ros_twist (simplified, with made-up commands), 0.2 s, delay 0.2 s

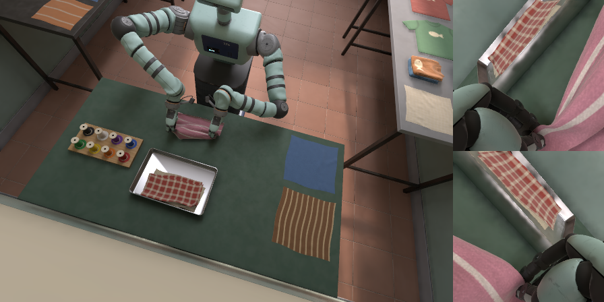R 594 -93 831, 1 0 -100, 100 -2 1, 0, tips 11 40 102, 18 45 105, 1 45 104. L 558 92 821, 2 1 -100, -100 2 -2, 0, tips 15 -36 102, 19 -47 105, 7 -44 103. Base. Camera 1061 224 1754, -42 -4 -91, -27 96 8

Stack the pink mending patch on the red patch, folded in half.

right_twist: {linear: {x: 0.042, y: 0.001, z: -0.034}, angular: {x: 0.00, y: 0.00, z: 0.00}}
right_gripper: {position: 0.000}
right_thumb: {thumb_x: 0.000, thumb_y: 0.000, thumb_z: 0.000}
right_index: {index_x: 0.000, index_y: 0.000, index_z: 0.000}
right_middle: {middle_x: 0.000, middle_y: 0.000, middle_z: 0.000}
left_twist: {linear: {x: 0.004, y: 0.000, z: 0.003}, angular: {x: 0.00, y: 0.00, z: 0.00}}
left_gripper: {position: 0.000}
left_thumb: {thumb_x: 0.000, thumb_y: 0.000, thumb_z: 0.000}
left_index: {index_x: 0.000, index_y: 0.000, index_z: 0.000}
left_middle: {middle_x: 0.000, middle_y: 0.000, middle_z: 0.000}
cmd_vel: {linear: {x: 0.000, y: 0.000}, angular: {z: 0.00}}
